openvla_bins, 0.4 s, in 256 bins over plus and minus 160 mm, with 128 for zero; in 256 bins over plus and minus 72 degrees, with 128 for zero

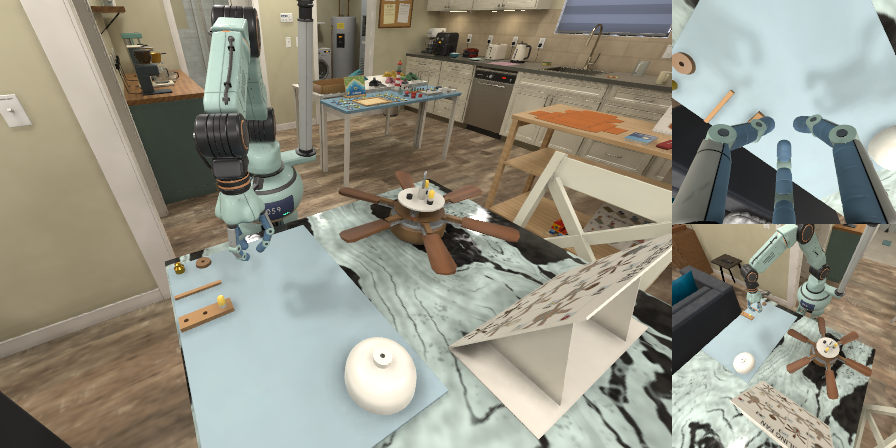R -190 54 662, 2 82 57, 74 38 -56, 26, tips 0 -21 147, 18 10 147, -18 10 147. Base. Camera 574, 0 -82 -57

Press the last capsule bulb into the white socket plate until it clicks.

76 173 118 128 140 137 45 128 128 128 128 128 128 128 128 128 128 128 128
